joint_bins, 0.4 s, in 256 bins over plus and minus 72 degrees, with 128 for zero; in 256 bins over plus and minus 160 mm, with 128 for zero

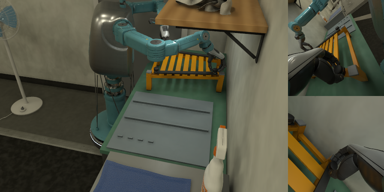R joints 101 65 -88 94 65 -65 45, 603 -397 153, 0 0 -100, 98 -18 0, 28, tips 14 25 124, 24 69 125, 5 68 125. L joints 99 25 -85 123 80 -60 18, 363 -38 150, 1 1 -100, -13 99 1, 30, tips 14 -24 124, 24 -69 126, 6 -69 125. Torso joints 236. Base. Camera 70 -1638 852, 8 82 -57, 99 -10 -1

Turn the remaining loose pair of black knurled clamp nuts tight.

122 126 137 103 182 135 28 64 129 131 128 128 125 128 129 128 128 124 116 131 142 91 86 211 25 129 124 128 127 133 128 128 131 129 128 128 128 128
